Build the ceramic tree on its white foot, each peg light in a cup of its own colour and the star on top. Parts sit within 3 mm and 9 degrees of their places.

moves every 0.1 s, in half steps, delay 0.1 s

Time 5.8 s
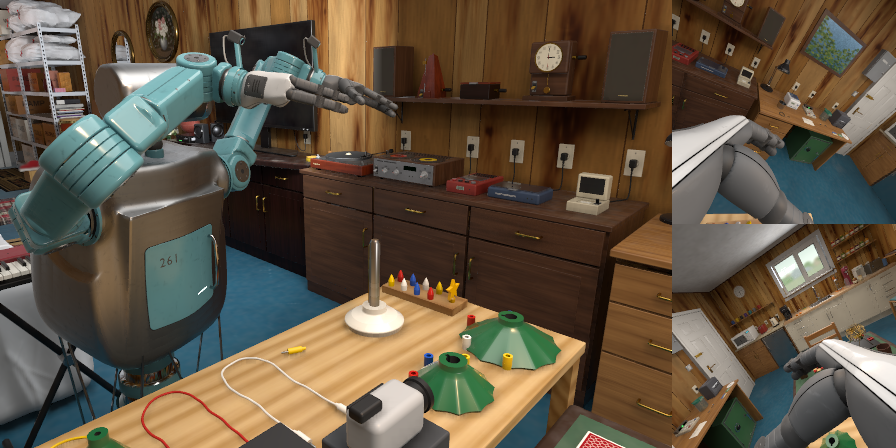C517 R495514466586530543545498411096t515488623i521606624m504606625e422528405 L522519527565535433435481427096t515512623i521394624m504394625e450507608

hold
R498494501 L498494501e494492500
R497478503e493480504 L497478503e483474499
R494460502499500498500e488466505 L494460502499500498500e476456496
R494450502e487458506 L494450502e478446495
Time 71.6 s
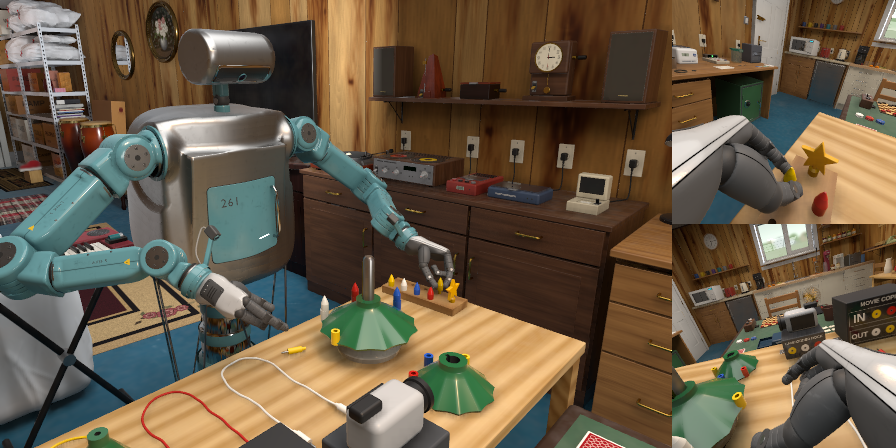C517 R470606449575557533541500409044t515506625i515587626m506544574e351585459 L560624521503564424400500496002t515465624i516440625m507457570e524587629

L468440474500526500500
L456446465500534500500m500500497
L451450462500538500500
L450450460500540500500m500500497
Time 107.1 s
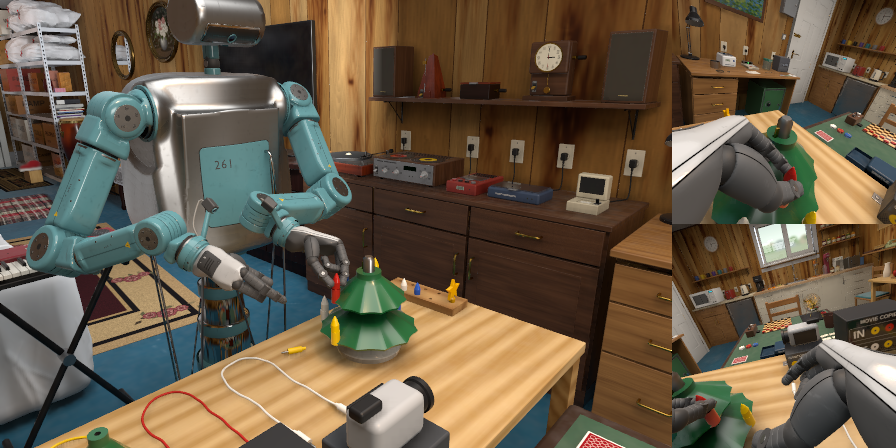C517 R470593449575557533540500408041t516508624i515586625m506543574e359586483 L498596465529558424407497463002t516465624i516441625m506455562e493577555

Lt500501500i500499500
Lt500501500i500498500
Lt501502500i500498500
Lt501502500i500497500
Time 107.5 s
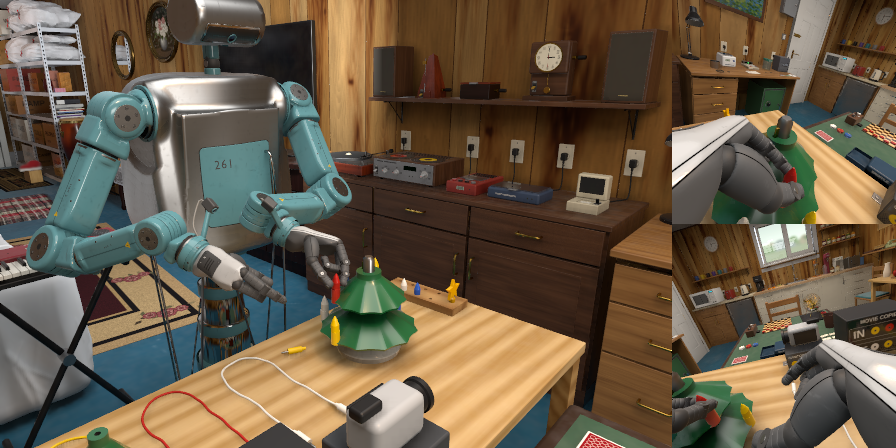C517 R470593449575557533540500408041t516508624i515586625m506543574e359586483 L498596465528558424407497463005t516467624i516439626m506455562e493577555

Lt500505500i500495500m500501504
Li499496500
Lt499503500m500501508
hold
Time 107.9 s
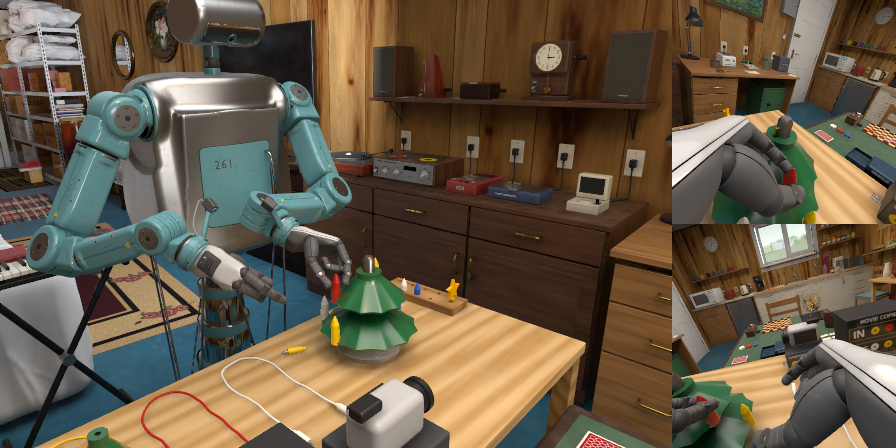C517 R470593449575557533540500408041t516508624i515586625m506543574e359586483 L498596465528558424407497463011t516471624i516434626m506456565e493577555

L499496506t499501500
L495488514m500499503e517492500
L492480529m500500502e533484500
L493474543m500500502
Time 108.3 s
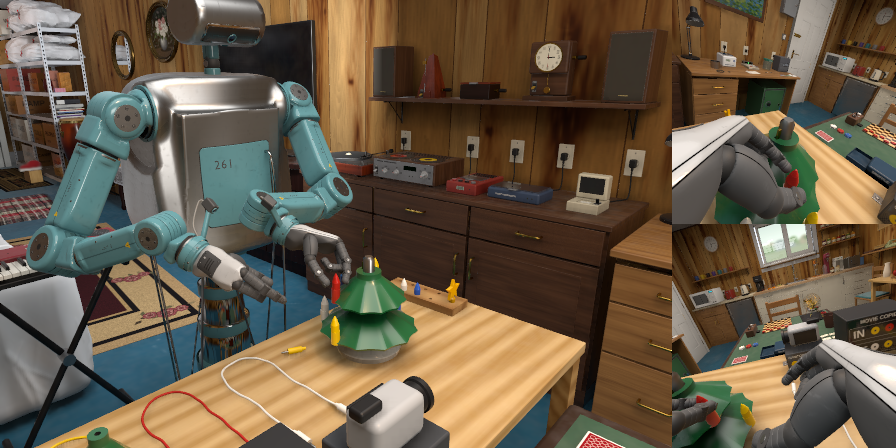C517 R470593449575557533540500408041t516508624i515586625m506543574e359587483 L497596466528558424407497463012t516472624i515433626m507457571e495576555

L509478558500498500500m500500502e520520540
L536492571500496500500e513542570
L556508578e509550591
L562520578499496498500e514542598
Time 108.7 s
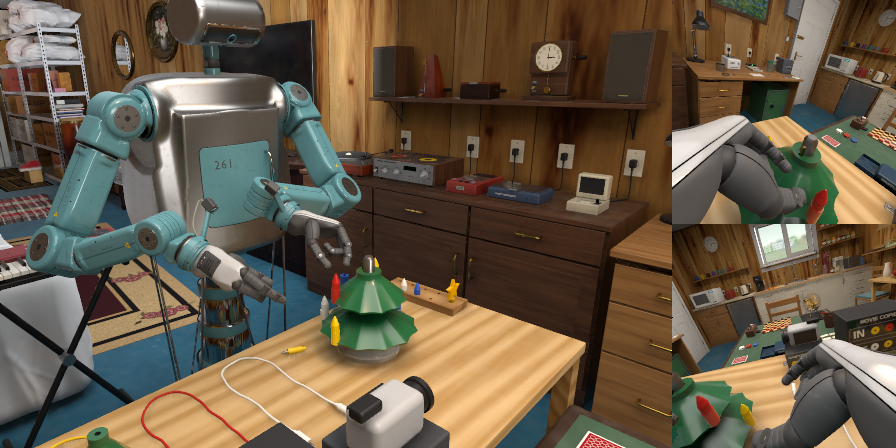C517 R470593449575557533540500408041t516508624i515586625m506543574e359586483 L498591476529558424407497463013t515473624i515433626m507457573e500580563

L561530577e514532598
L561538574500496497500e501532600
L561542574500496497500e497524598
L558544574500496497500
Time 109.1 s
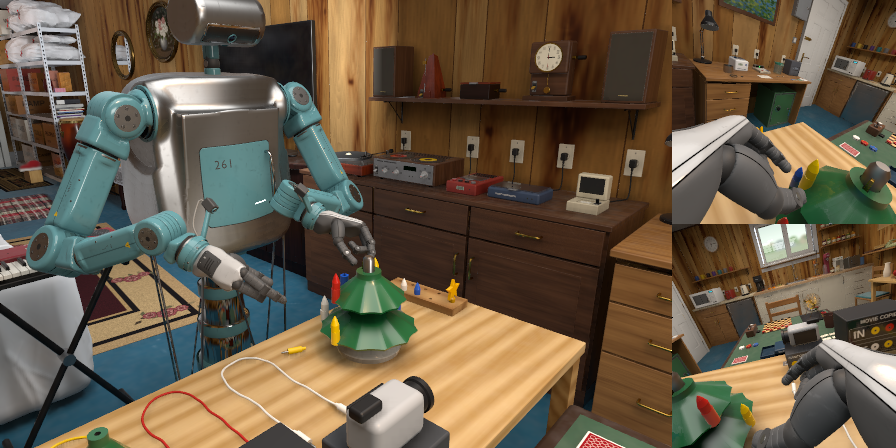C517 R470593449575557533540500408041t516508624i515586625m506543574e359587483 L513597495531558425408498460013t515473624i515433626m507456574e502588585

L557544572500496497500
L559546571500496500500
L559548571500496500500e525478579
L557546572499496498500e526474573
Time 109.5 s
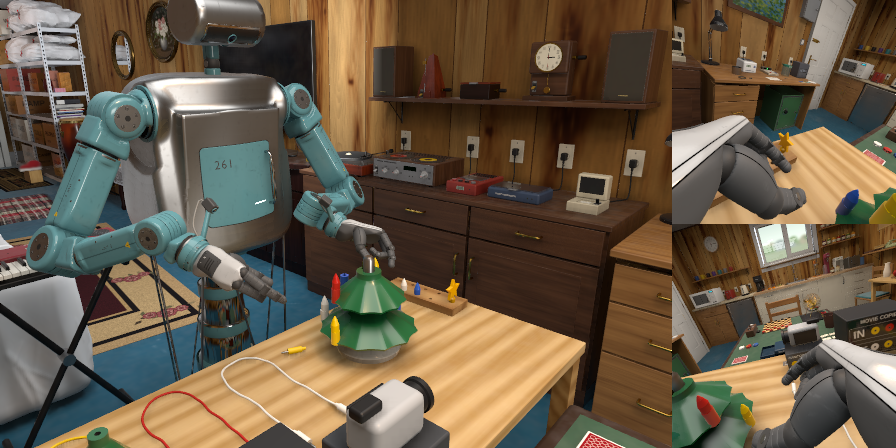C517 R470593449575557533540500408041t516508624i515586625m506543574e359587483 L526607511534558426409499458013t515473624i515433626m507456574e505588604

L554544567499496498500e520474565
L548540559502496499500e510478556
L538530547e498486544
L525520533500498500500e491496532
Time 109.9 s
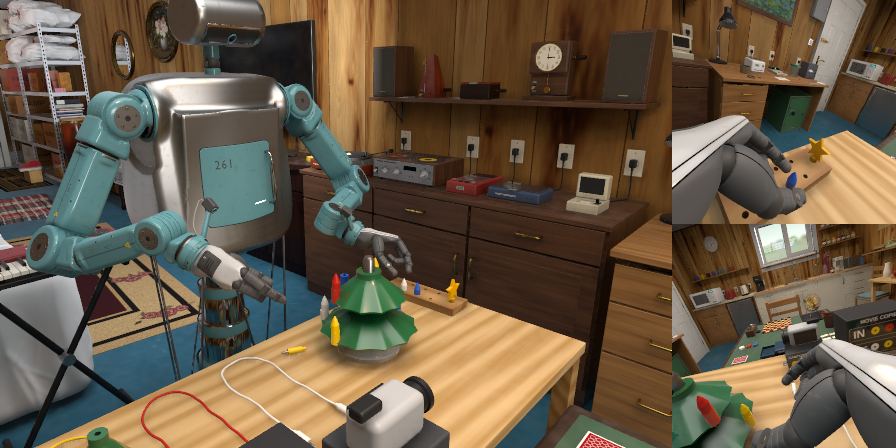C517 R470593449575557533540500408041t516508624i515586625m506543574e359586483 L537616525536557426410500456013t515473624i515433626m507456574e509582619

L515512519e492500519
hold
hold
hold
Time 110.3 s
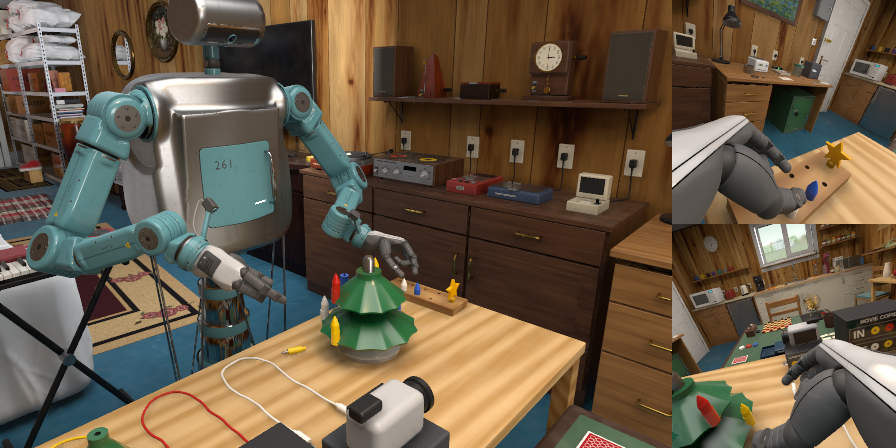C517 R470593449575557533540500408041t516508624i515586625m506543574e359587483 L541619530537557427411499455013t515473624i515433626m507456574e508582624

L508510487t500499500i500502500
L513520475
L517524467502500499500
L516526465
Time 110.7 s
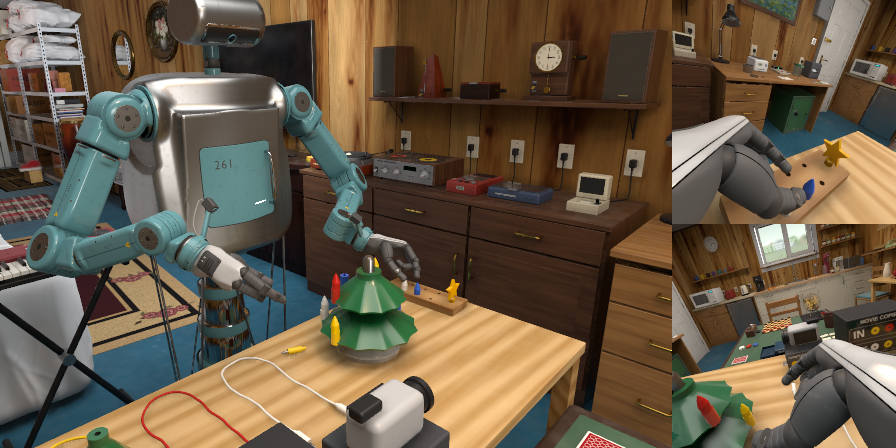C517 R470593449575557533540500408041t516508624i515586625m506543574e359587483 L543621527537557427411500455012t515472624i515435626m507456574e508583621

L514522472
L510514480
L506506491
hold
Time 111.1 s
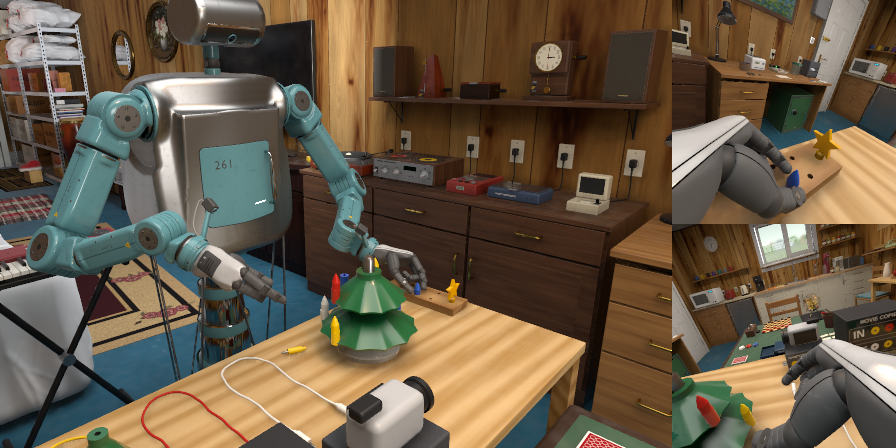C517 R470593449575557533540500408041t516508624i515586625m506543574e359587483 L546626521537557427411500455011t515472624i515435626m507456574e507585615

hold
Lt500497500i501505500
Lt500495500i501507500
Li501507500
Lt500495500i501507500
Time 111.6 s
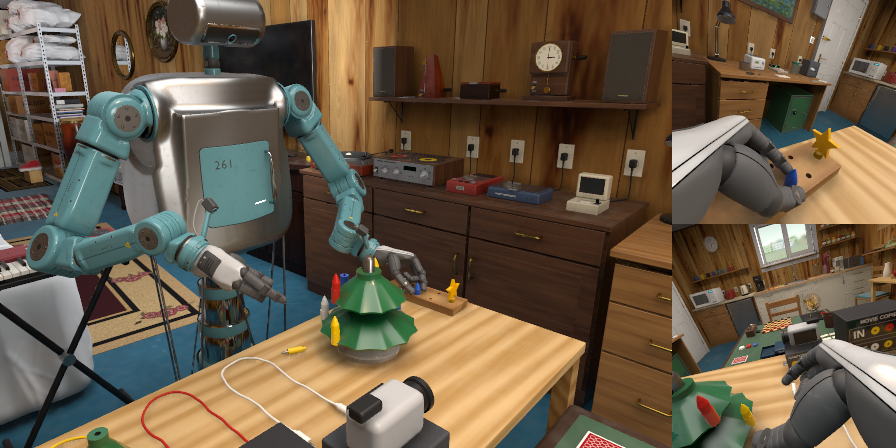C517 R470593449575557533540500408041t516508624i515586625m506543574e359587483 L546626521537557427411500455007t516470624i516439626m507456574e507585614

Lt500498499i500504499
Lt500493498i501508497m500500499
Lt501488496i502513495m500500497
Lt501486496i502513495
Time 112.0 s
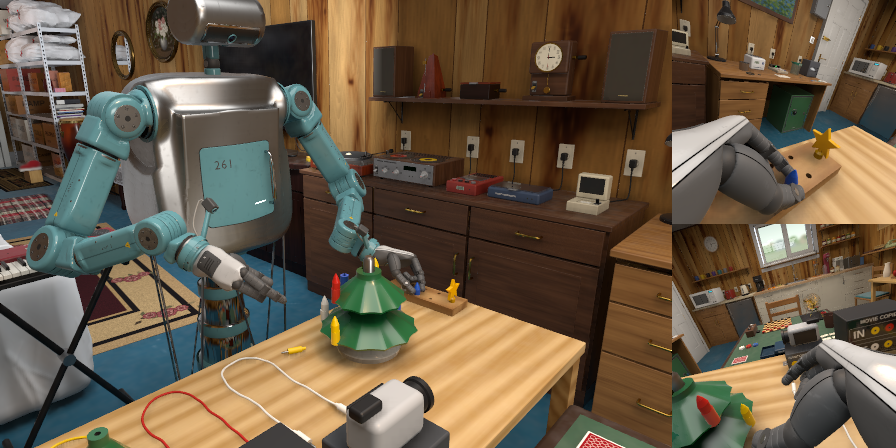C517 R470593449575557533540500408041t516508624i515586625m506543574e359587483 L546626521537557427411500455004t515469625i516442626m507456574e507585615

L500498500t501485495i502513495m500500497
L500486500t501486496m500500497
L500470497m500500497e511492502
L492454493500502500500m500500497e516488501
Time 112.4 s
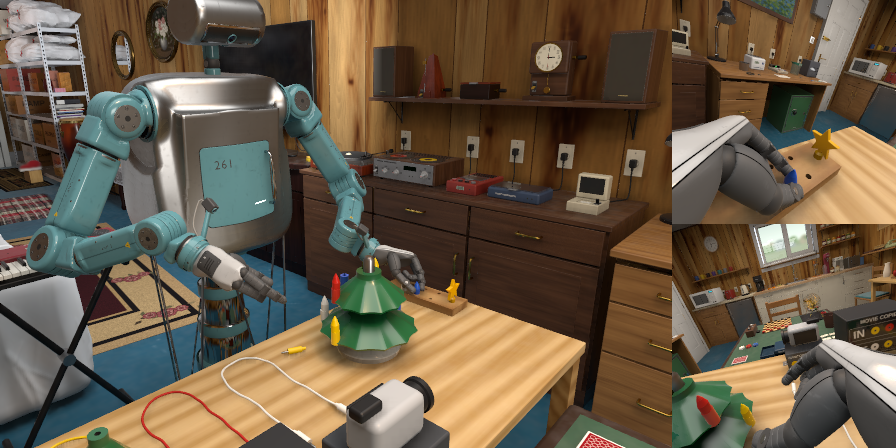C517 R470593449575557533540500408041t516508624i515586625m506543574e359587483 L546625521537558427411500455003t515467624i516443626m507456570e507585615

L482442486500506500500e514490499
L461438469500514500500m500500497e510496493
L443438455500520500500e507500482
L434438450500524500500e503504475
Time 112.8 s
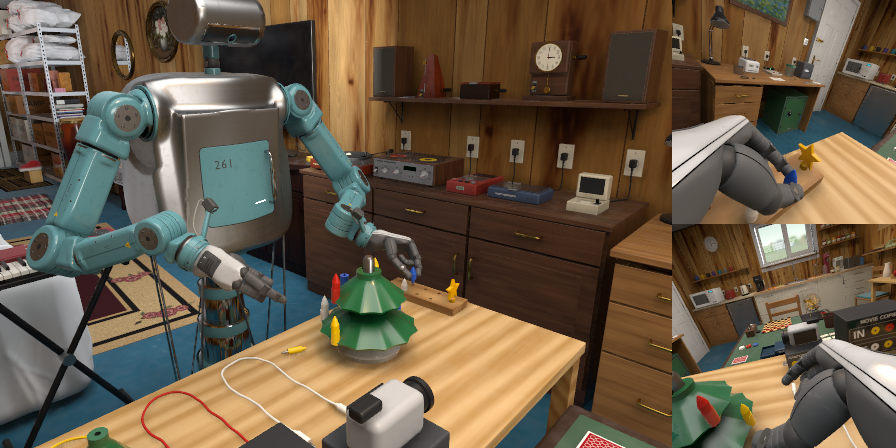C517 R470593449575557533540500408041t516508624i515586625m506543574e359586483 L543615518535558426409500458003t515467624i516443626m507456567e510583614

L433442448500524500500t502486496m500500497e501504469
L432444446500524500500e503504460
L433444445500524500500e501504454
L434448440498524501500e500504447
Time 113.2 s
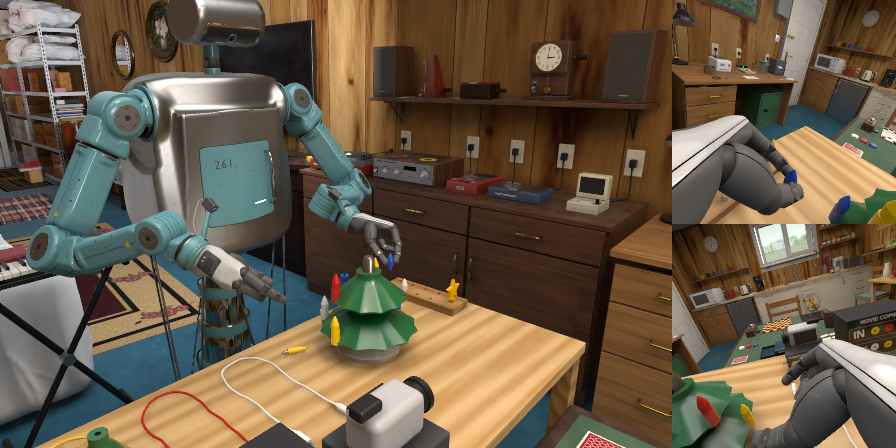C517 R470593449575557533540500408041t516508624i515586625m506543574e359586483 L527601506520558421403500476003t515467624i516443626m507456564e510584607

L436452436497524500500e498502441
L437458430499526498500e496500435
L440464428500524500500e494498432
L449482436500520500500e489498443
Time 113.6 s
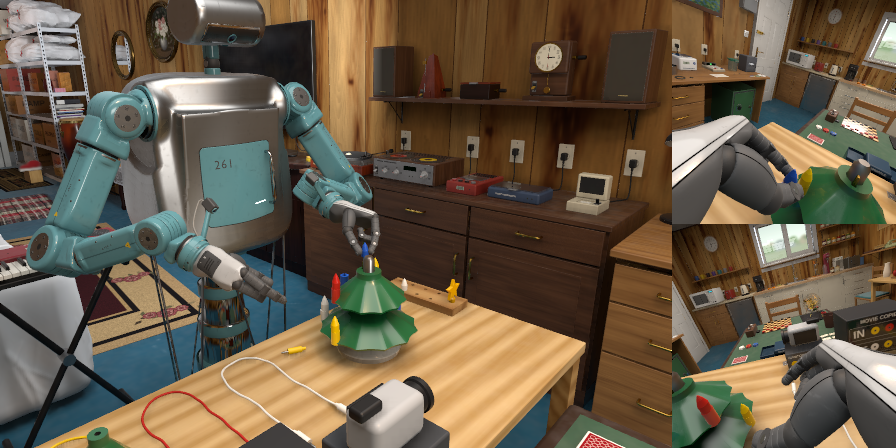C517 R470593449575557533540500408041t516508624i515586625m506543574e359586483 L514591494507557418400501491003t515467624i516443626m507456563e510585594

L460500450500516500500e490500460
L475516471500510500500e492502483
L492522489
L499516498
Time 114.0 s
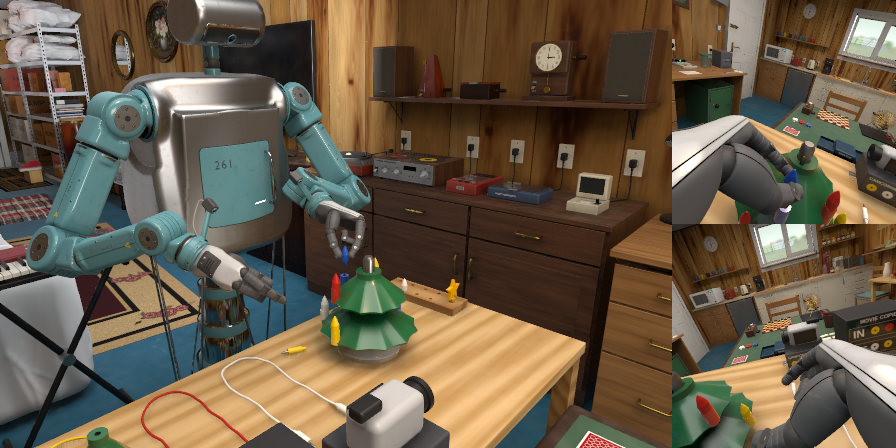C517 R470594449575557533540500408041t516508624i515586625m506543574e359587483 L503589481496558418400501505003t515467624i516443626m507456563e508585585

L501506502
hold
hold
hold
